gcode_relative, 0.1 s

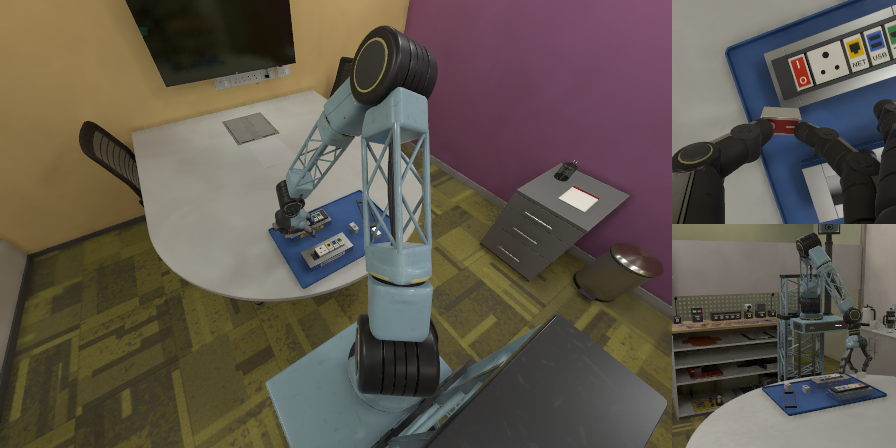R 674 -45 863, 33 -3 -94, -36 -93 -10, 21, tips 0 -23 176, 30 97 176, 0 20 178, -30 95 177. Camera 7 161 1656, 56 -36 -75, -54 -84 0

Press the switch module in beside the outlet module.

G91 G1 X-7.9 Y-3.0 Z-0.1 A-2.7 B0.9 C7.5 S6.0
